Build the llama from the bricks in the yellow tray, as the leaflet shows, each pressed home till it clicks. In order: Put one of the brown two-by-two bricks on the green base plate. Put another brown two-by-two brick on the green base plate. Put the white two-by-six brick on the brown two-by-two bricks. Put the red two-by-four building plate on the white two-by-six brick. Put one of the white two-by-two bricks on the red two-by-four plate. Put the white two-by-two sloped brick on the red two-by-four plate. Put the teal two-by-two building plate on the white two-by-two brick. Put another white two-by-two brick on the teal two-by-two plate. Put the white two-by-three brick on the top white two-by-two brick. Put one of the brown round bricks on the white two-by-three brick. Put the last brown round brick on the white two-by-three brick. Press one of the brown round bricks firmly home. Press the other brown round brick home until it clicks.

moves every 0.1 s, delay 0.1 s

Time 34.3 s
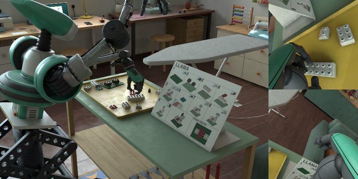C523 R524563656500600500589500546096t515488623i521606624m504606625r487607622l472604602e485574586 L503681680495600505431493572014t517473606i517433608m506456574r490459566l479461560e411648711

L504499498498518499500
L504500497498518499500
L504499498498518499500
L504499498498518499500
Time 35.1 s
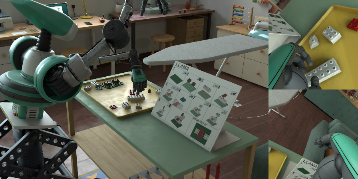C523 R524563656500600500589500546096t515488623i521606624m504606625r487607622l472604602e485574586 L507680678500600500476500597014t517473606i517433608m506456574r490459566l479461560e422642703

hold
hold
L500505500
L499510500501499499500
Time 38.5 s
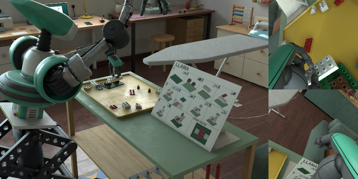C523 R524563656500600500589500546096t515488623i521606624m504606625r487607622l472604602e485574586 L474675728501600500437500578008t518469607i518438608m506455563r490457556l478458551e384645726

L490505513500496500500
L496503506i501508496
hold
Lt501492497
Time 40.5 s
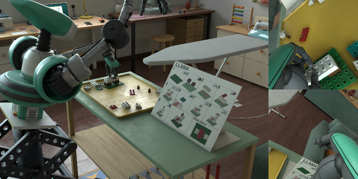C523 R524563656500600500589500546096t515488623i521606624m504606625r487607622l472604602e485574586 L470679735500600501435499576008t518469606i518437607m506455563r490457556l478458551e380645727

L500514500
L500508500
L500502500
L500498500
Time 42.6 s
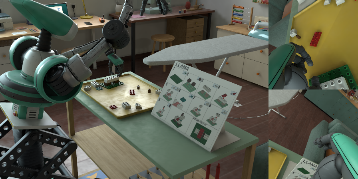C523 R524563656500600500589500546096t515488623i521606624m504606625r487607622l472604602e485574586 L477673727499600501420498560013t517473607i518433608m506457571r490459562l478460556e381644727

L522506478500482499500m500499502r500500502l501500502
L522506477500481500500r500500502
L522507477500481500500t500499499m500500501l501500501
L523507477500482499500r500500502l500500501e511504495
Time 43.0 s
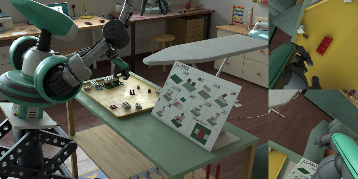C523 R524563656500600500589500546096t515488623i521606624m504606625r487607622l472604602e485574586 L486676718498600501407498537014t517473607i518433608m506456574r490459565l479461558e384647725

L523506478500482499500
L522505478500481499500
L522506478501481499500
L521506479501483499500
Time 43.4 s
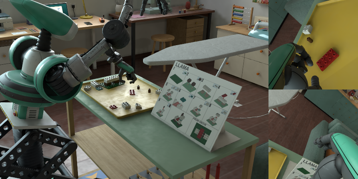C523 R524563656500600500589500546096t515488623i521606624m504606625r487607622l472604602e485574586 L495679709499600500401499512013t517473606i518433608m506456574r490459566l478461559e390649722

L519505481500485499500
L511503488500490500500
hold
hold
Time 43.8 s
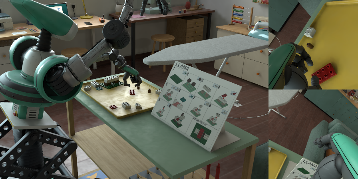C523 R524563656500600500589500546096t515488623i521606624m504606625r487607622l472604602e485574586 L502680702499600500400499494013t517473606i518433608m506456574r490459566l478461559e396652718

hold
hold
L500508500
L499516499
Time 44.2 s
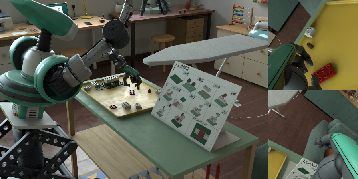C523 R524563656500600500589500546096t515488623i521606624m504606625r487607622l472604602e485574586 L501680702499600501400499494013t517473606i518433608m506456574r490459566l478461559e397651718

L499521499
L499518500
L500512500
L500506500
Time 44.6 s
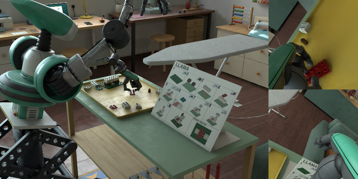C523 R524563656500600500589500546096t515488623i521606624m504606625r487607622l472604602e485574586 L501688702499600501400499494013t517473606i518433608m506456574r490459566l478461559e395654717

hold
hold
hold
Lt500495501i500505500
hold
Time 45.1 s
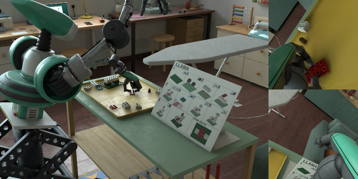C523 R524563656500600500589500546096t515488623i521606624m504606625r487607622l472604602e485574586 L501689702499600501400499494013t517472606i518433608m506456574r490459566l478461559e395655717

Lt500499500i500501499
Lt500498498i501504497m500500499r500500499
Lt500495497i501507496m500500497r500500497l501500497
Lt500493497i501509496
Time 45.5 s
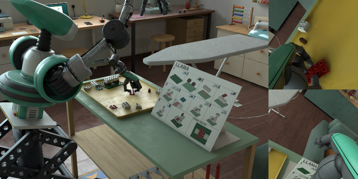C523 R524563656500600500589500546096t515488623i521606624m504606625r487607622l472604602e485574586 L501689702499600501400499494012t518472606i518434608m506456574r490459566l478461559e395655717

L500499500m500500497r500500497
L500497500t500492497m500500497r500500497l501500498
L499490500500499500500m500500497r500500497l500500498
L499480500500497500500m500500497r500500497l500500498
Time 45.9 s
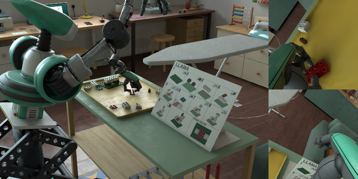C523 R524563656500600500589500546096t515488623i521606624m504606625r487607622l472604602e485574586 L501689702499600501400499494012t518472606i517434608m506456569r490460562l479461556e395655717

L492473507500493500500m500500497r500500497l500500498
L480471519500486499500t500493497i501507497m500500497l500499498
L469477530500481500500t500494497m500500497r500499497l500499498e474490515
L463485535500479500500t500493497m500500497
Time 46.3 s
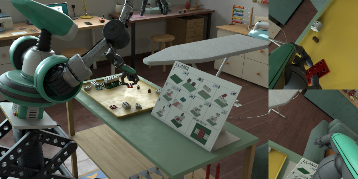C523 R524563656500600500589500546096t515488623i521606624m504606625r487607622l472604602e485574586 L496678707500600500402500480012t518472606i517434608m506456565r490460558l479460553e393652719

L462491538500479501500t500492497i502508497m500499498l500499499
L461494538500480501500r499499499l500499499
L462494537500480501500
L462494536500480501500i501509496r500498499
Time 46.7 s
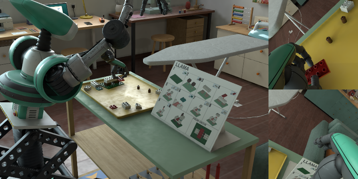C523 R524563656500600500589500546096t515488623i521606624m504606625r487607622l472604602e485574586 L481675723499600500412499453012t518471606i518434608m506455563r490458556l478459551e380649725

L467497532500483500500
L475501524500487500500
L486504514500492501500t500493497i501507497
L494502506500496501500
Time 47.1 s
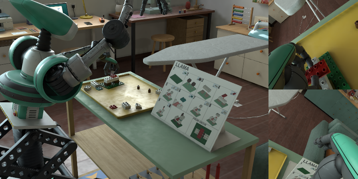C523 R524563656500600500589500546096t515488623i521606624m504606625r487607622l472604602e485574586 L470674734499600500423499436012t518472607i518434608m506455563r490457556l478459551e368646727

hold
hold
hold
L501503500500501501500
L502506501500501502500
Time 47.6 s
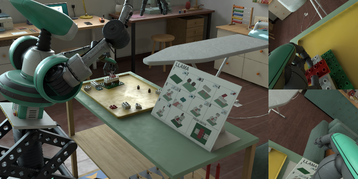C523 R524563656500600500589500546096t515488623i521606624m504606625r487607622l472604602e485574586 L468675735499600499425499433012t518472607i518434608m506455563r490457556l478459551e367646727

L502506501
L500504501
L499503500
L499502500
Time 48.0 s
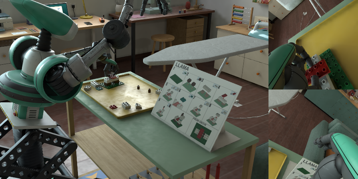C523 R524563656500600500589500546096t515488623i521606624m504606625r487607622l472604602e485574586 L469677736497600499425497434012t518472607i518434608m506455563r490457556l478459551e368647727

L500503499
L500505499
L500507499t499492497i501508497
L500509500i502509496
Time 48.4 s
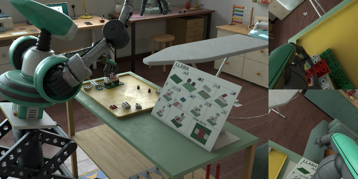C523 R524563656500600500589500546096t515488623i521606624m504606625r487607622l472604602e485574586 L469677736497600500425498434012t518472606i517434608m506455563r490457556l478459551e368647727

L500512500t500492497
L500514500
hold
hold
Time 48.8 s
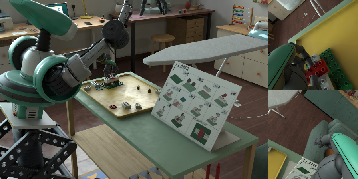C523 R523563656500600500589500547096t515488623i521606624m504606625r487607622l472604602e485574586 L469678736498600500425499434012t517471605i518434608m506455563r490457556l478459551e368647726

L501506501
L500502500
L500499500e499496502
L500497500
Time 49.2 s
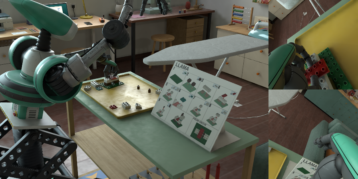C523 R524563656500600500589500546096t515488623i521606624m504606625r487607622l472604602e485574586 L469679736497600500425498434012t517471605i518434608m506455563r490457556l478459551e368647726

L500497500
Lt500495499i500507497
Lt500497499i500505498
Lm500500501r500500501l500500501
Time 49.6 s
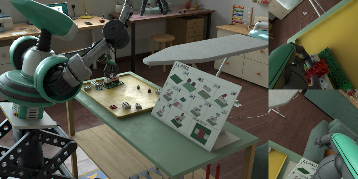C523 R524563656500600500589500546096t515488623i521606624m504606625r487607622l472604602e485574586 L469678736497600499425497434012t517471606i517434608m506455563r490457556l478459551e368646727

Lr500501501
Lt500497499i500503499
L500500500t500499500i500501500r500500499
L500501500t500501500i500499500m500500499r500499499l500500499
L500500500
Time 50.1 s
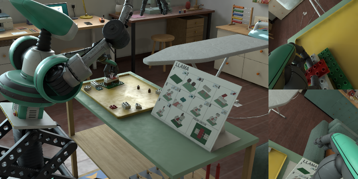C523 R524563656500600500589500546096t515488623i521606624m504606625r487607622l472604602e485574586 L469678736497600499425497434012t517472606i517434609m506455564r490457556l478459552e368646727

L500496499t500501500
L504486497m500501505r500501502l501502502
L512479494i500500499m500502507r500502506l501501503
L529484487m500502507r500501504l501501506
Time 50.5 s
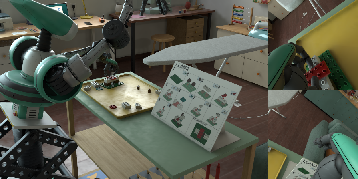C523 R524563656500600500589500546096t515488623i521606624m504606625r487607622l472604602e485574586 L470675735497600500425497434013t517473606i517433608m506456566r490458557l478460552e369646727

L544495479500500499500m500500506r500503504l500501504
L552503474r500502504l500500502
L553506474m500499503l500500502
L553507474
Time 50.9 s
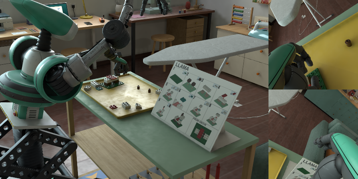C523 R524563656500600500589500546096t515488623i521606624m504606625r487607622l472604602e485574586 L487673727497600499425498434013t517473606i517433608m506457573r491461564l478460557e386648724

L553507475500500499500r500499502l501501502
L553507475l500500501e547494477
L553508474l500500501e546490474
L553508474
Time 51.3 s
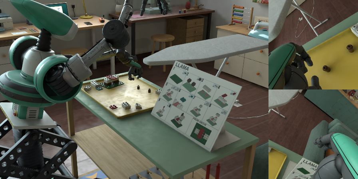C523 R524563656500600500589500546096t515488623i521606624m504606625r487607622l472604602e485574586 L509676716497600499425497434013t517473606i517433608m506456574r491460566l479461559e406648714

L554507474
L553507475501500498500
L550507475
L542507479e535471458
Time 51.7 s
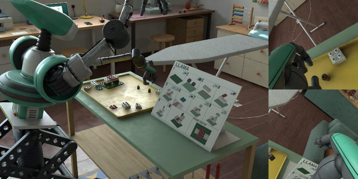C523 R524563656500600500589500546096t515488623i521606624m504606625r487607622l472604602e485574586 L530679705498600500425498434013t517473606i517433608m506456574r491460566l478461559e425642699

L532505484e528469462
L518501493
hold
hold
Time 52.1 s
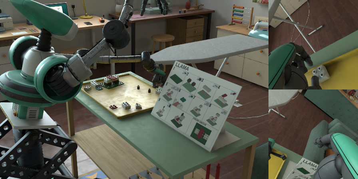C523 R524563656500600500589500546096t515488623i521606624m504606625r487607622l472604602e485574586 L541680699498600500425499434013t517473606i517433608m506456574r491460566l478461559e437631684

hold
hold
L500501500
L499505500500501499500
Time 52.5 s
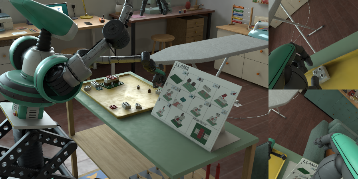C523 R524563656500600500589500546096t515488623i521606624m504606625r487607622l472604602e485574586 L541680700499600500425499434013t517473606i517433608m506456574r491460566l478461559e437631684

L498510500
L498512501e497504505
L499510500e500500502
L500507500e500499501
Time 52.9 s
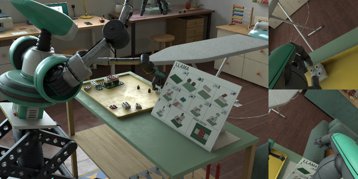C523 R524563656500600500589500546096t515488623i521606624m504606625r487607622l472604602e485574586 L540684700500600500424500435013t517473606i517433608m506456574r491460566l478461559e436633685

Le500499500
hold
hold
hold
Lt500497500i500503500
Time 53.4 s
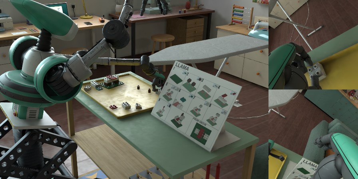C523 R524563656500600500589500546096t515488623i521606624m504606625r487607622l472604602e485574586 L540686700500600500424500435012t517472606i517434608m506456574r491460566l478461559e436632685

Lt500495500i500505500
hold
Lt500499499i500502499
Lt501497498i501504498m500500498r499500498l501500499
Lt501493497i501507497m500500497r499500497l501500497
Lt501494498i501506498m500500497r500500497
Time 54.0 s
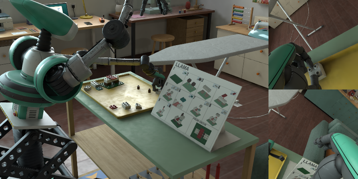C523 R524563656500600500589500546096t515488623i521606624m504606625r487607622l472604602e485574586 L540686700500600500424500435009t517470606i518437607m506456574r490460565l479461559e436632685

L500498501i501505498m500500497r500500497l501500497
L500495501t501494497m500500497r500500497
L499486500500502500500m500500497r500500497l500500498e498493508
L497478501500505500500t501493497i501506497m500500497r500500497l500500498
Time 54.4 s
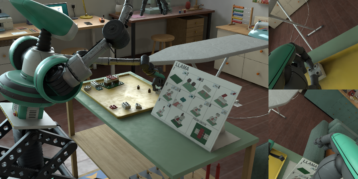C523 R524563656500600500589500546096t515488623i521606624m504606625r487607622l472604602e485574586 L540685700500600500424500435008t517469606i518438608m507456569r490460561l479461555e436632685

L488474505500511500500m500500497l500500498
L477475509500516500500m500500497r500499497l500499498
L467482513500519500500t501492497i502508496m500500497l500499498
L463488514500520500500
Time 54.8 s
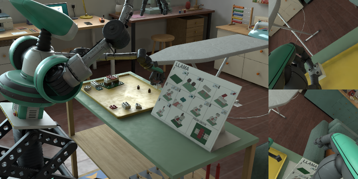C523 R524563656500600500589500546096t515488623i521606624m504606625r487607622l472604602e485574586 L536676702500600501416500446007t517469606i518437608m507456566r490460558l479460553e430631698

L461494514499520501500
L461494513499520501500i501508496m500499499r499499499l500499499
L461495513500520501500
L461495514500521500500
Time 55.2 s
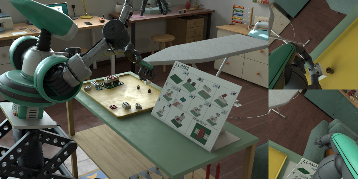C523 R524563656500600500589500546096t515488623i521606624m504606625r487607622l472604602e485574586 L521672707500600501404500470008t517469607i519438608m507456563r490459557l478459551e414635714

L461496514499521500500r500498499
L461496514499520501500
L462496514499520501500e465497516
L462496514499521501500
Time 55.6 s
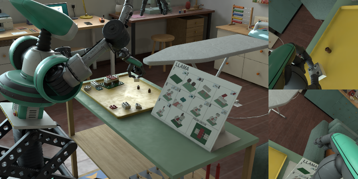C523 R524563656500600500589500546096t515488623i521606624m504606625r487607622l472604602e485574586 L506670713501600501400501498008t517469607i519438608m507455563r490457556l478459551e398637724

L461495514499521501500
L461495514500520501500
L461496514500520500500
L462496514499520500500
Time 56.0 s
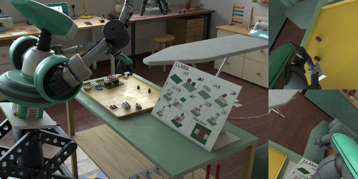C523 R524563656500600500589500546096t515488623i521606624m504606625r487607622l472604602e485574586 L490669719500600501403500526008t517469607i518438608m507455563r490457555l478459551e385636729

L461496514499521501500
L461496514500521501500
L462498514500520501500
L464502513499519501500
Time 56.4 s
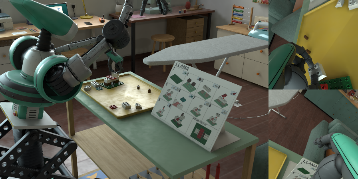C523 R524563656500600500589500546096t515488623i521606624m504606625r487607622l472604602e485574586 L475667725501600501415500552008t517469607i518438608m507455563r490457555l478459551e374635731

L473509511499517501500
L484515506499513501500
L494512502500507500500
L499505500500503500500
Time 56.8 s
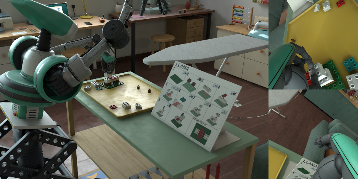C523 R524563656500600500589500546096t515488623i521606624m504606625r487607622l472604602e485574586 L464670730501600500429500570008t517469607i518438608m507455563r490457555l478459551e368635731

hold
hold
L500502501499500502500
L501504502498500503500
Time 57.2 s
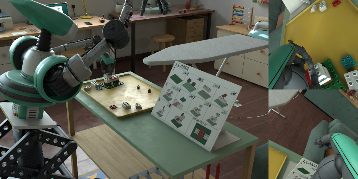C523 R524563656500600500589500546096t515488623i521606624m504606625r487607622l472604602e485574586 L463671730501600500431500572008t517469607i518438608m507455563r490457555l478459551e368635731

L501504502498500503500
L501503501
L501502500
L500502500
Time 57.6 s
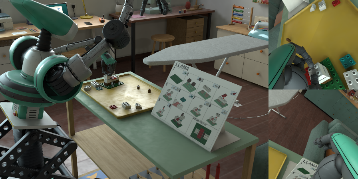C523 R524563656500600500589500546096t515488623i521606624m504606625r487607622l472604602e485574586 L464673730497600498431500572008t517469607i518438608m507455563r490457555l478459551e371636730

L500503500
L500505500
L500506500
L500508500
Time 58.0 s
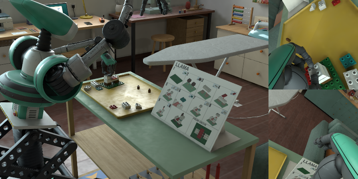C523 R524563656500600500589500546096t515488623i521606624m504606625r487607622l472604602e485574586 L464674730498600498431500572008t518469607i519438607m507455563r490457555l478459551e371636730

L500511500
L500511500
L500510500
hold
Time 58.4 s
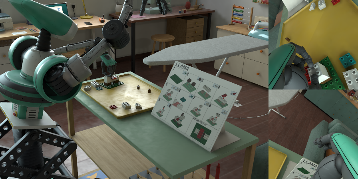C523 R524563656500600500589500546096t515488623i521606624m504606625r487607622l472604602e485574586 L464675730498600498431500572008t518469606i519437607m507455563r490457555l478459551e371637730

L500506500
L500502500e498497501
L500499500
L499497500
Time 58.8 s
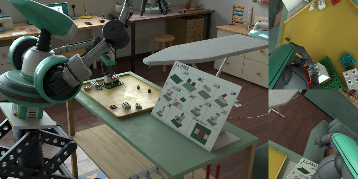C523 R524563656500600500589500546096t515488623i521606624m504606625r487607622l472604602e485574586 L464675730498600498431500572008t518469606i519438607m507455563r490457555l478459551e371636730

hold
hold
hold
hold
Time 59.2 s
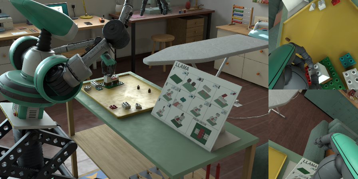C523 R524563656500600500589500546096t515488623i521606624m504606625r487607622l472604602e485574586 L464674730497600498431499572008t517469607i519438607m507455563r490457555l478459551e371636731

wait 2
L500500500t500495498i500504499
Lt501500500i500501500
Lt500501500i500499500
L501497499t500502500i500498500
